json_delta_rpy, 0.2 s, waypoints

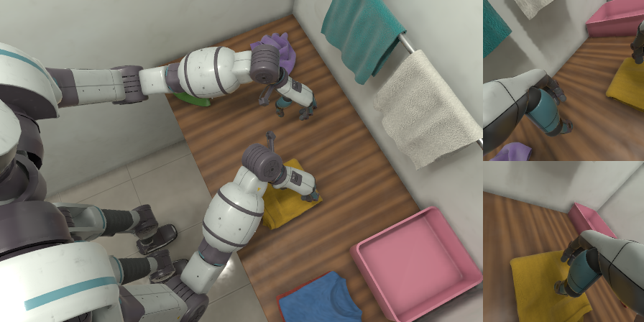R 599 -111 73, -1 -1 -100, 74 -67 0, 52, tips 21 23 153, 30 94 154, 6 95 155. L 708 117 111, -6 -3 -100, -89 46 4, 50, tips 21 -23 153, 30 -93 154, 6 -93 155. Base. Camera 328 -289 1148, 14 30 -94, 90 -43 0

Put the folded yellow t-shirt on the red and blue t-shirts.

{"right": {"position": {"x": 10.5, "y": -4.6, "z": 2.7}, "rotation": {"roll": 0.9, "pitch": 0.6, "yaw": 7.5}, "grip": 0.35, "thumb": {"thumb_x": 0.0, "thumb_y": 1.0, "thumb_z": 0.0}, "index": {"index_x": 0.0, "index_y": -1.0, "index_z": 0.0}, "middle": {"middle_x": 0.0, "middle_y": -2.0, "middle_z": 0.0}}, "left": {"position": {"x": -9.1, "y": -17.3, "z": -5.7}, "rotation": {"roll": 0.4, "pitch": -1.0, "yaw": 2.4}, "thumb": {"thumb_x": 0.1, "thumb_y": 0.3, "thumb_z": 0.0}, "index": {"index_x": 0.0, "index_y": 0.3, "index_z": 0.0}, "middle": {"middle_x": 0.0, "middle_y": 0.3, "middle_z": -0.1}}, "base": {"forward": -0.1, "left": -0.5, "turn_left": 0.0}}
